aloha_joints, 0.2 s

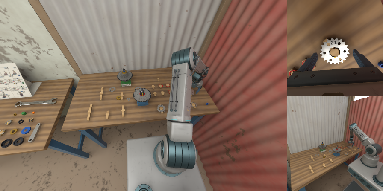R joints 11 58 -38 85 42 52 -31, 541 -337 34, 0 0 -100, -53 -85 0, 101. Torso joints 566. Base. Head -7 52. Camera -3 141 730, 61 -7 -79, -12 -99 0
[0.195, 1.013, -0.670, 1.489, 0.739, 0.906, -0.548, 0.92, 0.566, 0.000, 0.000, 0.000, -0.119, 0.914]

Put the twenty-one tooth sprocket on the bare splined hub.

[0.194, 1.033, -0.665, 1.481, 0.745, 0.889, -0.536, 0.92, 0.566, 0.000, 0.000, 0.000, -0.118, 0.914]
